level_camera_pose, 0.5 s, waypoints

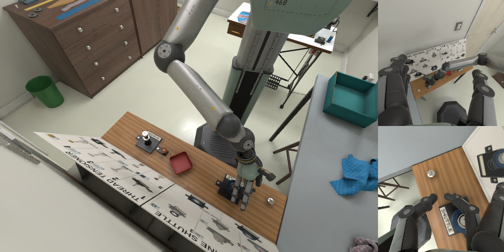R 276 672 183, 39 83 -39, -73 3 -68, 13, tips 0 -16 145, 23 102 129, 0 14 147, -23 101 131. L 338 119 325, -77 50 -40, -48 -5 88, 126, tips 0 76 145, 23 -74 147, 0 -74 147, -23 -74 147. Base. Camera 756, 3 83 56, 100 -4 0
R569668296539583461427503432013t500500500i500500500m500500500r500500500 L584530331423550460452495588126t500500500i500500500m500500500r500500500 B500500500

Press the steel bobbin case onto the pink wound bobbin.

R580672295541582461427504432000t500509497i500499500m500485495r500501499 L585530331
